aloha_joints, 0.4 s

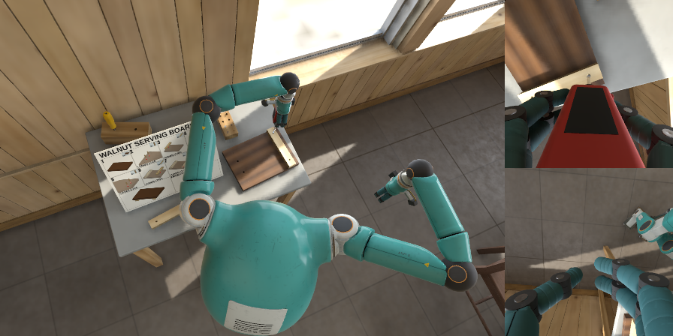R joints 92 140 -53 132 125 -88 -106, 277 -414 235, 0 0 -100, -62 78 -1, 13, tips 0 -16 145, 12 14 146, -12 14 146. L joints 128 39 -81 76 -76 91 77, 554 3 183, 2 -1 -100, 98 21 1, 35, tips 0 26 145, 12 -26 146, -12 -26 146. Torso joints 375. Base. Camera -177 120 1359, 39 -3 -92, 14 -99 9
[2.236, 0.675, -1.411, 1.322, -1.329, 1.589, 1.347, 0.28, 0.000, 0.026, 0.145, 0.012, -0.026, 0.146, -0.012, -0.026, 0.146, 1.612, 2.442, -0.918, 2.312, 2.176, -1.529, -1.852, 0.10, 0.000, -0.016, 0.145, 0.012, 0.014, 0.146, -0.012, 0.014, 0.146, 0.375, 0.000, 0.000, 0.000]

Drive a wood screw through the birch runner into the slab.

[2.210, 0.673, -1.423, 1.331, -1.342, 1.564, 1.342, 0.16, 0.000, -0.007, 0.129, 0.012, 0.000, 0.136, -0.012, 0.000, 0.137, 1.610, 2.435, -0.914, 2.306, 2.175, -1.533, -1.850, 0.10, 0.000, -0.016, 0.145, 0.012, 0.014, 0.147, -0.012, 0.014, 0.147, 0.374, 0.000, 0.000, 0.000]
